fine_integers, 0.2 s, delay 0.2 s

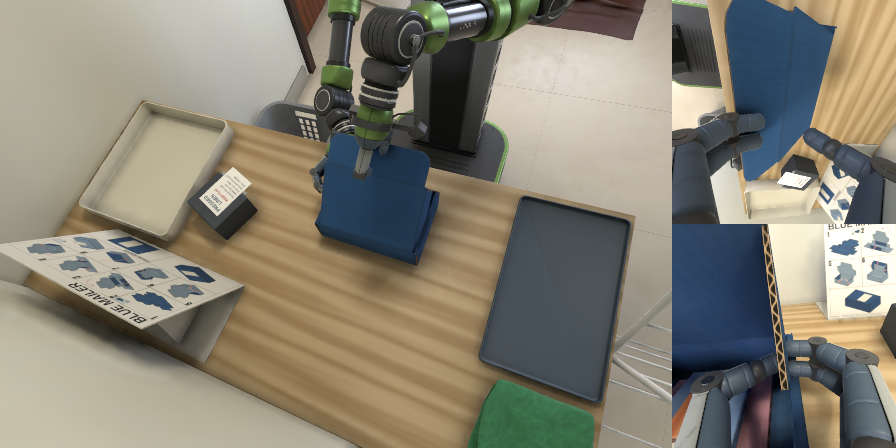R 533 -112 89, 99 1 -17, 1 -100 0, 0, tips 0 -5 128, 12 9 130, -12 9 130. L 496 -5 228, 11 -10 -99, 99 1 11, 38, tips 0 28 130, 12 -26 131, -12 -28 131. Base. Camera 850 205 884, -30 -31 -90, -38 90 -19
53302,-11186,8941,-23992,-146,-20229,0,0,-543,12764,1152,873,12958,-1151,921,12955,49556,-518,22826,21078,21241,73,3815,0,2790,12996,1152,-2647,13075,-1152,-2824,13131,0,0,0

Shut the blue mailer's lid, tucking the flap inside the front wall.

53205,-11190,8586,-24038,-139,-20123,0,0,613,11899,1151,-109,12602,-1152,-374,11965,48870,-591,18228,21084,21252,57,1759,0,1521,12449,1151,-1646,12795,-1151,-1808,12788,16,0,0
